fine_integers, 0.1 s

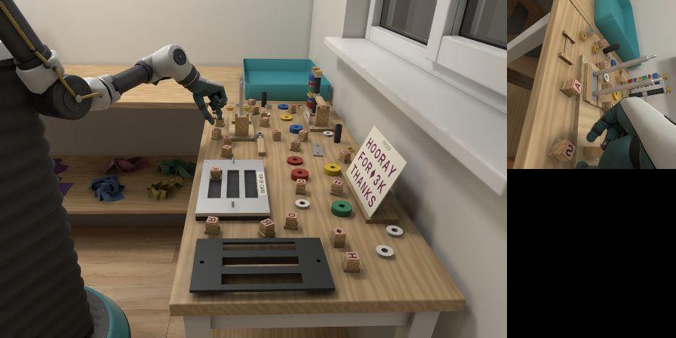R 538 -338 67, 0 -42 -91, 100 -1 0, 15, tips 15 26 124, 15 68 126, 7 43 74, -10 40 66, -21 39 60. Base. Camera -396 -936 473, 79 39 -46, 46 -89 2
53797,-33786,6658,19882,19744,-4426,1494,1462,2550,12410,1537,6783,12550,655,4305,7426,-983,4024,6585,-2149,3918,5951,0,0,0

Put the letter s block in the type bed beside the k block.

53938,-33777,6463,19757,19846,-4378,1495,1475,2538,12412,1531,6760,12545,650,4307,7398,-986,4015,6583,-2130,3921,5959,-1,-2,-1
